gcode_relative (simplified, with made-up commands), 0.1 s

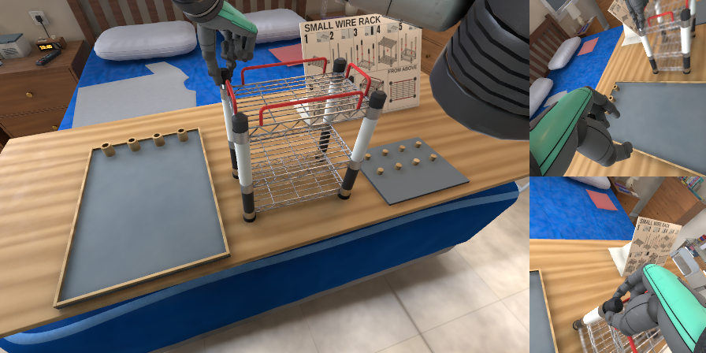R 590 131 469, 5 8 -100, 91 -41 1, 10, tips 16 29 125, 16 63 126, 7 44 65, -10 43 57, -21 41 52. L 383 434 500, -5 -10 -99, -90 44 0, 27, tips 15 -18 124, 15 -76 125, 6 -44 74, -10 -40 66, -22 -39 60. Base. Head 6 39. Camera 147 9 678, 67 8 -74, 10 -100 -1

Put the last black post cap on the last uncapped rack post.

T1 G91 G1 X0.0 Y-0.8 Z-1.5 A0.0 B0.0 C0.0 S0.0
T2 G91 G1 X0.0 Y0.0 Z0.0 A0.0 B0.0 C0.0 S27.3
